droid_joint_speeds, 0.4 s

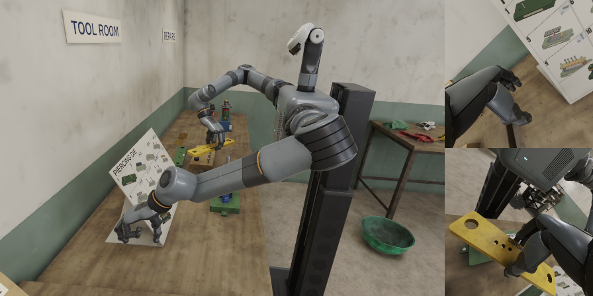R joints 84 74 -80 124 137 -72 -86, 377 -107 195, -2 4 -100, -79 62 4, 49, tips 17 -4 123, 25 61 125, 6 61 125, -14 43 57. L joints 30 105 -62 120 47 -28 62, 521 420 113, 0 1 -100, -100 -4 0, 65, tips 17 -6 123, 27 -87 125, 6 -87 125, -13 -40 66. Torso joints 685. Base. Camera 272 976 633, 6 -92 -38, -99 -9 6

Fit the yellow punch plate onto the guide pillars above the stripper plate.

[0.05, -0.35, 0.00, 0.07, -0.06, -0.16, -0.22, 0.64, 0.000, 0.000, 0.000, 0.000, 0.000, 0.000, 0.000, 0.000, 0.000, 0.000, 0.000, 0.000, 0.00, 0.00, 0.00, 0.00, 0.00, 0.00, 0.00, 0.32, 0.000, 0.000, 0.000, 0.000, 0.000, 0.000, 0.000, 0.000, 0.000, 0.000, 0.000, 0.000, 0.001, 0.000, 0.000, 0.000]
